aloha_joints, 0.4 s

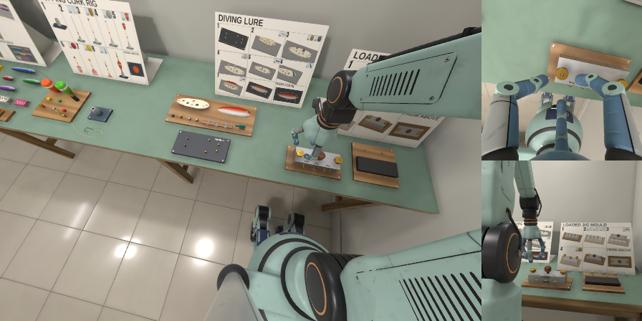R joints -9 0 127 -2 42 119, 324 52 122, -1 0 -100, -31 -95 0, 49, tips 0 -32 146, 28 16 146, -29 16 146. Torso joints 160. Base. Camera 36 222 624, 35 7 -93, 21 -98 0
[-0.154, -0.001, 2.221, -0.044, 0.734, 2.071, 0.35, 0.000, -0.032, 0.146, 0.028, 0.016, 0.146, -0.029, 0.016, 0.146, 0.160, 0.000, 0.000, 0.000]

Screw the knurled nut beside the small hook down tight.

[-0.166, -0.136, 2.192, -0.039, 0.903, 2.075, 0.35, 0.000, -0.032, 0.146, 0.029, 0.016, 0.146, -0.029, 0.016, 0.146, 0.160, 0.000, 0.000, 0.000]
